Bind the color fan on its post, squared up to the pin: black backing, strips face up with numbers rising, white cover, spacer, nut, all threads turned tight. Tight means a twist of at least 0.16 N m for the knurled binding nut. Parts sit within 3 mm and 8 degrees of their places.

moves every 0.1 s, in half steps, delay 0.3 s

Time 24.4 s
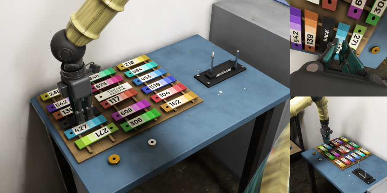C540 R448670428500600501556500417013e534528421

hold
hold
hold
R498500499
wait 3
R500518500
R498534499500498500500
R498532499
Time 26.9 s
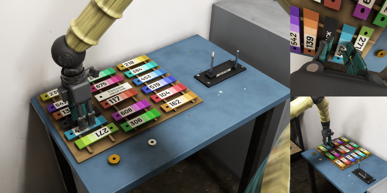C540 R446675431500600500556500417040e531533422

R490500515
R494498508
hold
hold
hold
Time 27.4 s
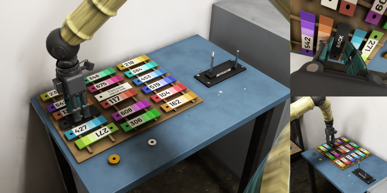C540 R442675439500600500555500417040e531537423

R500508500
R502514501
R503516499
R501514498
R500512500
R500508500
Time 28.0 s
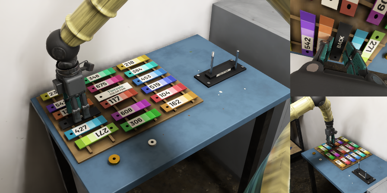C540 R441676439500600500555500417040e530538423

hold
hold
R500502500498502499490
hold
hold
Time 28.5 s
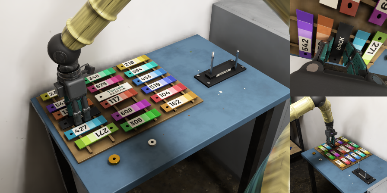C540 R442678439500600501555500417040e529539423

R500506500
hold
hold
R500496500
R502480501e513490502
R511464505e525480504
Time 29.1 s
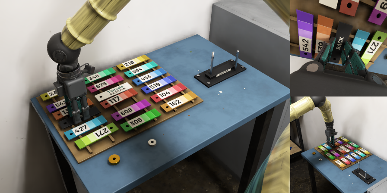C540 R442678439500600500555500416030e529539423

R527456514e538472506
R546460524e551472510
R567470536500498500500e569474515
R581476544e579480518
R586476546e583482518
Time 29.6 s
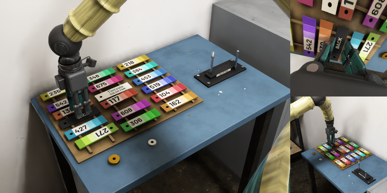C540 R444671440500600500555500416030e534535424

R585476548e582484515
R585476548e586486512
R586478546e585490510
R587476549e584490507
R588476547e583492504
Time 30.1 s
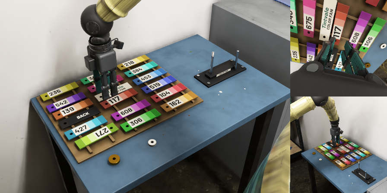C540 R466664453500600500556500417030e555529428

R586476546e582494502
R585476548e583498500
R585476548500498500500e581502499
R585476548e579500495
R586476546e578502493
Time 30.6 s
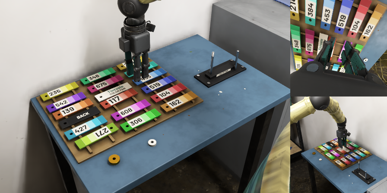C540 R491658466500600500555500417030e579527430

R586476546e576506492
R587478549e573508490
R587480549e570514491
R585486548e568516490
R587490549e562516489
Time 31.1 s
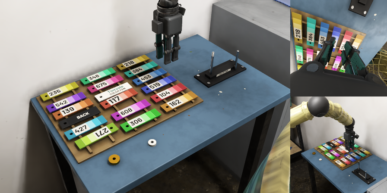C540 R515651480500600500556500417030e603528429

R587494549e559522490
R585498546e554524492
R579500543e545522491
R565502535501498498500e535518493
R545506525e521516498
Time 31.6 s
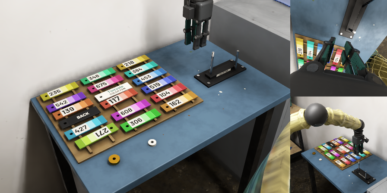C540 R540648494500600500556500417030e622533426

R524506515
R507508504
R499504497
hold
R496498495
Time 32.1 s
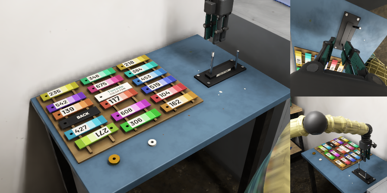C540 R556650503500600499557500418030e631538425

hold
hold
hold
hold
R480502492500496500513
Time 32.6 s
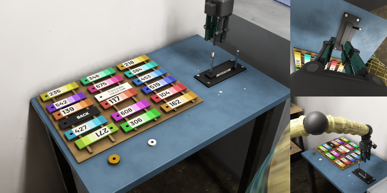C540 R556651503501600500557500418030e630538425

R455504486499490502500
R432506479500472504500e468504515
R417508473500456504500e462508517
R409508471500446504500e454510519
R403508470501442507500
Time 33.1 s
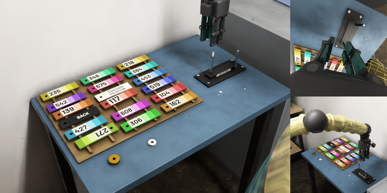C540 R551651501500600500560500420043e627537426

R404508469501442507500
R405506467501444507500
R402504468503444508500e449512517
R402506468503442508500e452516516
R404508469503442508500e448516514
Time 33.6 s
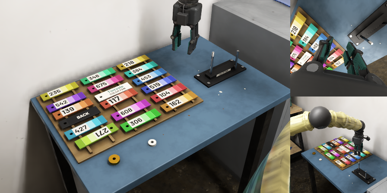C540 R526653493496600499591503458043e613539431

R403508470504444509500
R404508469504444509500
R404510469504444509500
R410522470504446509500e444528512
R421536475504454509500e449536512
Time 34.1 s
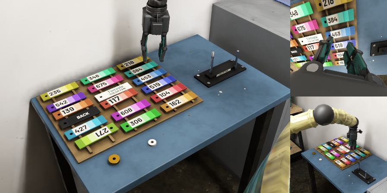C540 R499656485491600497599509512043e597542435

R447544484504472506500e459534510
R473544491503488504500
R491530495
R501516498
R502506501
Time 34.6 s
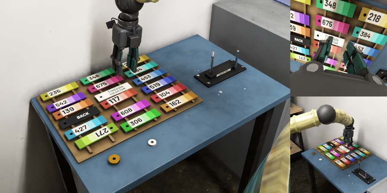C540 R476664478486599496583514554043e581549438

hold
hold
R499500497
hold
hold
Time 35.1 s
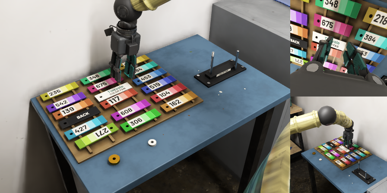C540 R475669477485599496582514555043e579551438

hold
R498480495498506499496
R496462487499516497500
R486466466498534495500e488460489
R478480442496554494500
R471494429496568494500e436424472
R469498424497574492500
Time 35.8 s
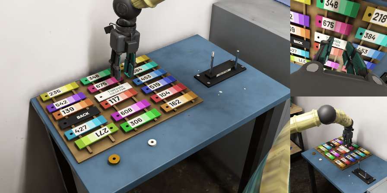C540 R475665476486599496585514550039e579548438

R469496419497576492500
R470496417496578494500
R470498417498580495500e408436451
R467500416500582496500e400438440
R468506423500576496500e400448437
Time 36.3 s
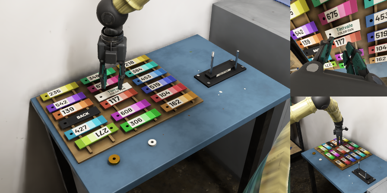C540 R467663457491600501599509490039e562529430

R475512435501566498500e408462442
R485526459501550498500e427486458
R496542482501532498500
R498538495500516500500
R500522500
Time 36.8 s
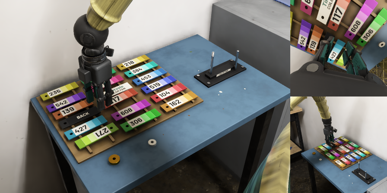C540 R459664436496600506568507427039e536513414

R498508499
hold
R500502500
hold
hold
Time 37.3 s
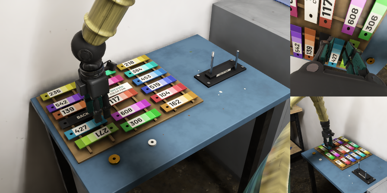C540 R458671434497600507556507417039e527516410

hold
R500510500499500497500
R501520503
R500526504497500496500
R500524504497500496500
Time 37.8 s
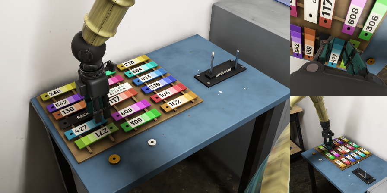C540 R458672434497600507556507417039e527516410

R500522504499500497500e491522509
R501522503e492518507
R499516502501502498500e494512504
R501516503e491510500
hold
